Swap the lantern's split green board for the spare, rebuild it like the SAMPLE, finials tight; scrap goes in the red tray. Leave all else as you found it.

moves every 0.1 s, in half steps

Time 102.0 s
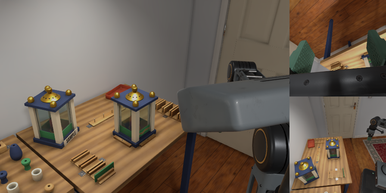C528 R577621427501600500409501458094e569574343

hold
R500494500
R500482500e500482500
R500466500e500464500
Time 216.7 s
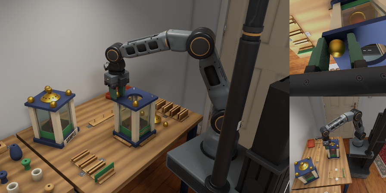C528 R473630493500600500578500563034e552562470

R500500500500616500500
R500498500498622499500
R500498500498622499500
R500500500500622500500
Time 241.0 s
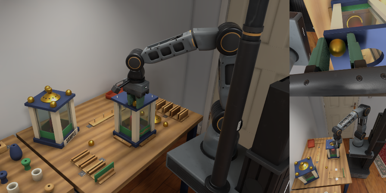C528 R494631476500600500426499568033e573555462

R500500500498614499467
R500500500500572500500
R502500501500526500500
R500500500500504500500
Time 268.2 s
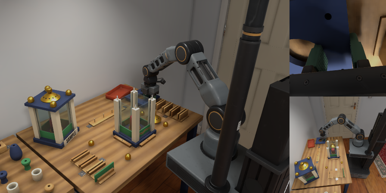C528 R511681571500600500577500436039e550584512

hold
hold
hold
hold
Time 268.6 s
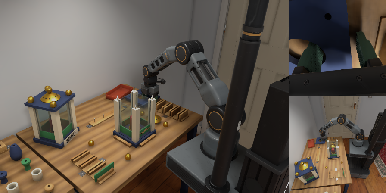C528 R511681571500600500577500436060e550584512

R500494500
R501466498
R499432494500500500464
R498404477
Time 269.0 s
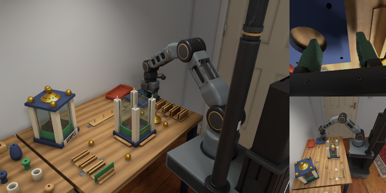C528 R511671570500600500577501436060e551581509

R498394456
R497396431
R494404413
R494414403
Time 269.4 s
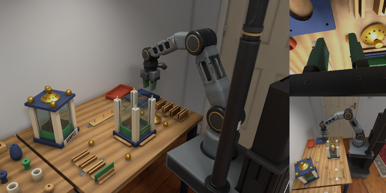C528 R510649555500600501577501436033e557568495

R495420397
R494426391
R495432387
R494438384
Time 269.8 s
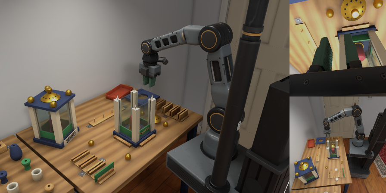C528 R508634532500600501577501436024e566558478

R492444383
R493450379
R494458377
R494470377
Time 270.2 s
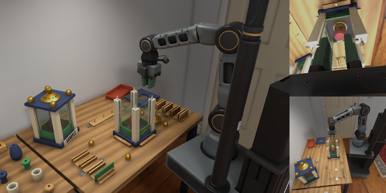C528 R507624506499600501577501436024e577555465

R493486386
R496510414
R497528446
R497524475
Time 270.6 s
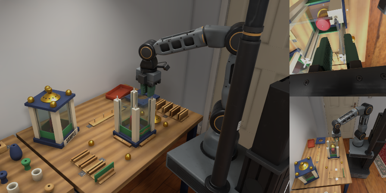C528 R506626490500600501577501436024e583554461

hold
hold
R500500500
R499504497
R490520489
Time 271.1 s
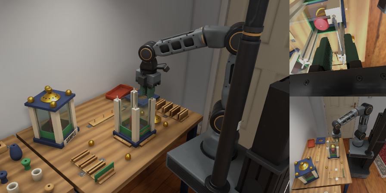C528 R506627490500600501577501436024e583554461

R483538482
R483548482
R490546486
R495538492
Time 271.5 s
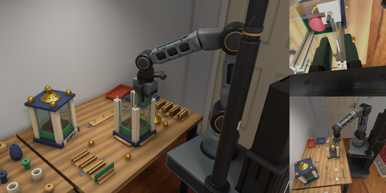C528 R503636486500600501577501436024e578555462

R497530498
R500518500
hold
hold
